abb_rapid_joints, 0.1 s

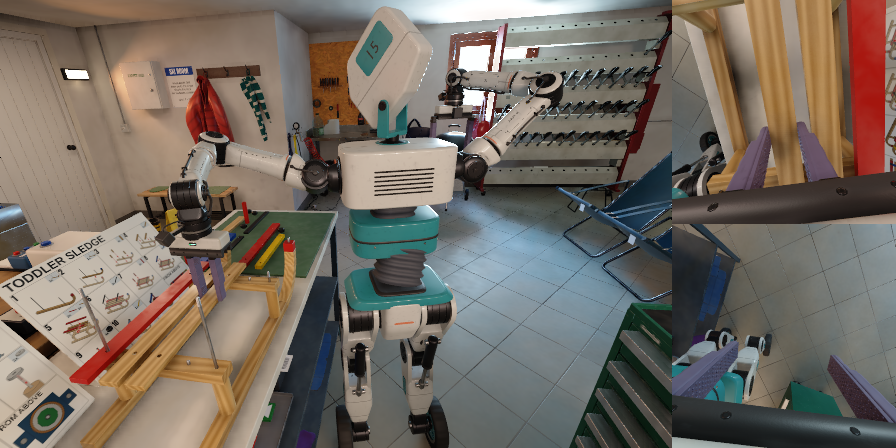R joints -2 131 33 110 -41 97 -143, 320 -300 366, 0 0 -100, 0 -100 0, 128. L joints 151 69 35 109 -106 -80 -22, -212 519 152, 0 0 -100, 26 97 0, 37. Torso joints 388. Base. Camera -864 254 602, 91 -7 -40, -9 -99 -4
T_ROB_R: MoveAbsJ [-2.4,131.0,32.8,110.5,-41.3,96.9,-143.0], vmax, fine, tool0;
T_ROB_R: g_MoveTo 128.0;
T_ROB_L: MoveAbsJ [151.4,68.8,35.2,109.5,-106.1,-79.6,-21.6], vmax, fine, tool0;
T_ROB_L: g_MoveTo 37.2;
Set_torso [388.3];
Set_base [0.0,0.0,0.0];

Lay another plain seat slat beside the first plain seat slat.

T_ROB_L: MoveAbsJ [151.5,69.0,34.9,109.4,-105.9,-79.7,-21.8], vmax, fine, tool0;
T_ROB_L: g_MoveTo 52.2;
Set_base [-0.2,0.0,0.0];
